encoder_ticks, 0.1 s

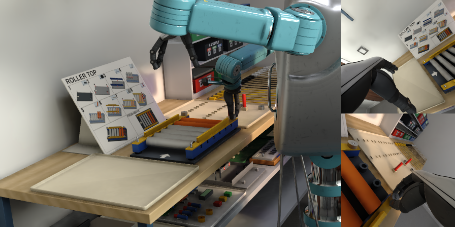R joints 56 55 -81 121 42 -114 151, 361 -335 68, 0 0 -100, 5 -100 0, 17, tips 15 31 124, 21 63 125, 4 62 124. L joints 111 33 -85 128 71 -95 93, 412 89 336, 0 0 -100, -100 0 0, 96, tips 15 12 123, 21 -106 124, 4 -106 125. Torso joints 359. Base. Camera -121 1599 623, 34 -90 -26, -94 -33 -8
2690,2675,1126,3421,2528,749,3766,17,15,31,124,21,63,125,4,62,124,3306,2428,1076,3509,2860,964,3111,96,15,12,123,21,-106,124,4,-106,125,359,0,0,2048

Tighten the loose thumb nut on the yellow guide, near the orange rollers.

2690,2675,1126,3421,2529,748,3763,2,16,39,122,21,56,123,4,60,123,3306,2429,1077,3510,2860,964,3111,96,15,12,123,21,-106,124,4,-106,125,359,0,0,2048
